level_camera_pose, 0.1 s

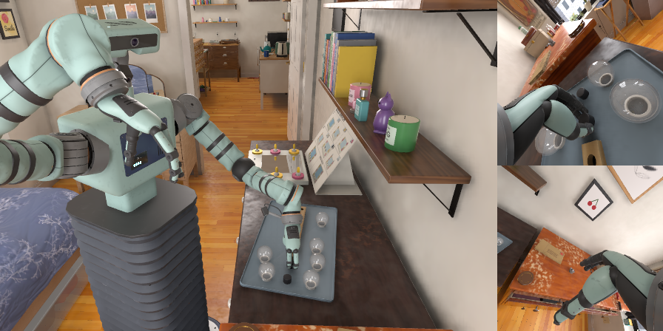R -154 219 461, 0 100 0, 88 0 -48, 81, tips 13 -10 103, 18 89 104, 3 90 105. L 108 691 766, 0 100 0, -9 0 100, 17, tips 12 -22 105, 18 -51 106, 3 -52 105. Base. Camera 713, -1 43 90, 100 2 0
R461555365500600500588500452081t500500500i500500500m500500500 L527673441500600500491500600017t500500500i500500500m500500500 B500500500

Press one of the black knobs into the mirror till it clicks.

L527667442500600500491500600002t501487497i499509497m500503499
